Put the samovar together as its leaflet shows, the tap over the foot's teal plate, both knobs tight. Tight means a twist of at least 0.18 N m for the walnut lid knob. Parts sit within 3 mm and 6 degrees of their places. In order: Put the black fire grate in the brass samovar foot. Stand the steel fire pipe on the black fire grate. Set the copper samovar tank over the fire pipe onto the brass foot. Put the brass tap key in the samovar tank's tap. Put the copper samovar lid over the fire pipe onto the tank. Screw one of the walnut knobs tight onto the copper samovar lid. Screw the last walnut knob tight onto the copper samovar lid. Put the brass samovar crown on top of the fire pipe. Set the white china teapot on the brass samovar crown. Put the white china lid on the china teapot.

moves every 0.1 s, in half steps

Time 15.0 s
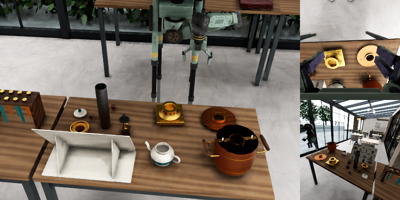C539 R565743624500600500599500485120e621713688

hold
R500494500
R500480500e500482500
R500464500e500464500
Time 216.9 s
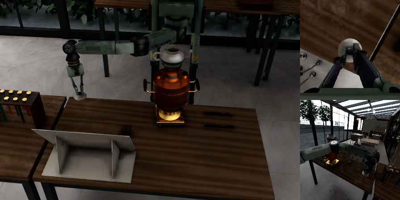C539 R404775608510595470406499467015e489718625

R507430584502512499500e509456506
R508430581502512499500e507454510
R509430583502512499500e502456513
R508430586502512499500e499462516
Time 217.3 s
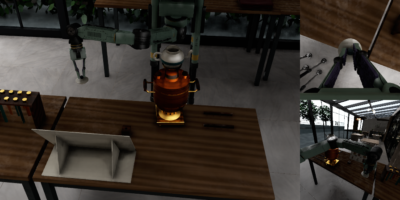C539 R406760625507595470403499475015e491708626

R507430584502512499500e497460520
R506430582502514499500e495458524
R509430583502514499500
R514434579499512498500
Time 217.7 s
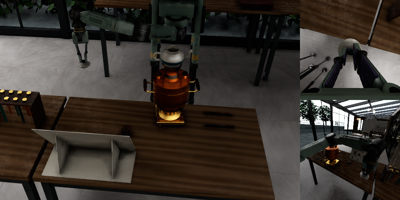C539 R408747641504595470401499484015e490700630

R527438567499512498500
R543444552500512500500
R566456533502512499500e549468486
R584462520502514499500e567470476
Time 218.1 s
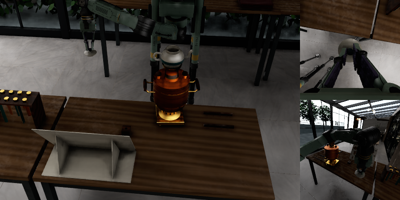C539 R417736653501595468400499493015e495693631

R598468508502514499500e581478468
R601472503502512499500e584484469
R606472502500512497500e588490471
R607472501500512497500e587494473
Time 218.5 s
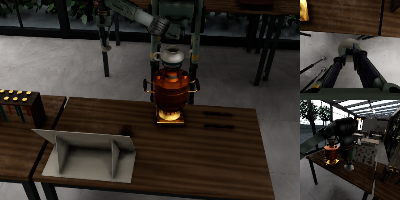C539 R441728654497595468400499505015e514689624

R604472500500512497500e585498477
R607472501500512497500e586504479
R606474502500512497500e583512481
R606474502500512497500e581516482
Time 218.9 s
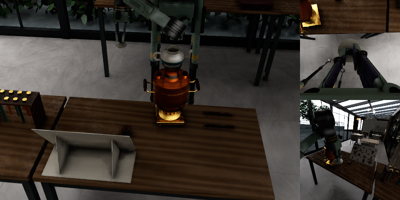C539 R464722654494595468401499515015e532690619

R607472501500512497500e585516487
R607472501502512496500e598508498
R604472500502512496500e608498512
R603472499502512499500e619496524
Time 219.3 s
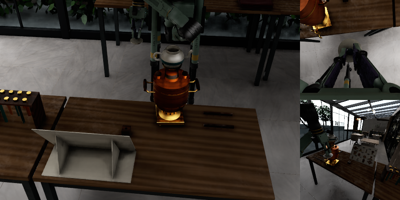C539 R486716654492595469403499524015e552692619

R600470491502512499500e626500534
R592466480500514497500e625506542
R578462460500514497500e621508553
R569458442502512499500e614510560
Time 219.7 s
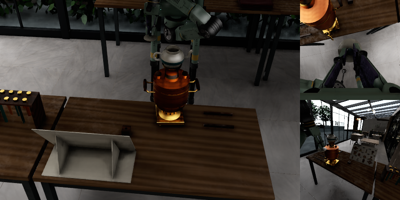C539 R503710650490595470405500532015e579693627

R563454427500512500500e597510561
R554454418500512500500e577508555
R549454415499512498500e558502549
R549452415497514500500e546498546
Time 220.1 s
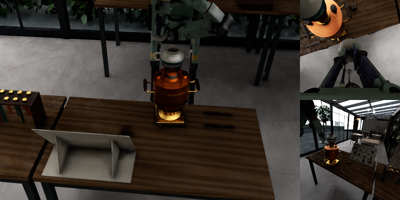C539 R516700631487595473409500542015e595694638

R551452413497514500500e535494541
R551452413498512501500e526490535
R549454412498512501500e516488528
R549454412497512500500e508484524
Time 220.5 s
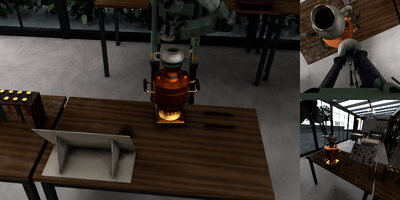C539 R527690613484595474414499551015e601693646

R549458415497512500500e500482517
R543464424497512500500e495482511
R535476440497508500500e496488505
R526488454497506500500e496494501
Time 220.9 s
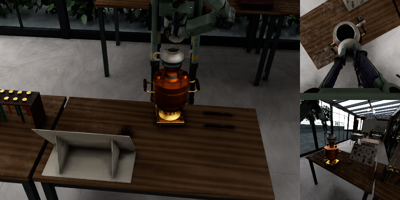C539 R535683599482595475418500557015e600689648

R514500472
R505506486
R502504496
hold
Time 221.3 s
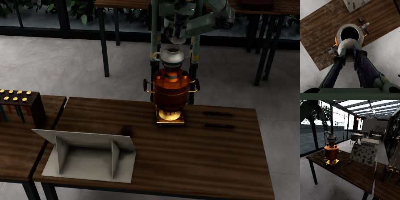C539 R536684596482595474419500558015e600690647

hold
hold
R493502490
R486504481
R478506467
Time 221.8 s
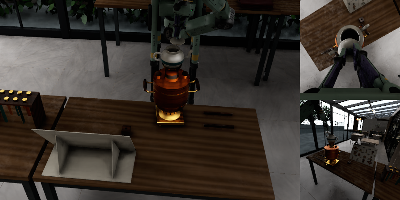C539 R535684595482595474419500558015e599690646

R472510458501500502500e476496478
R477514465e483498483
R483516477
R493516490
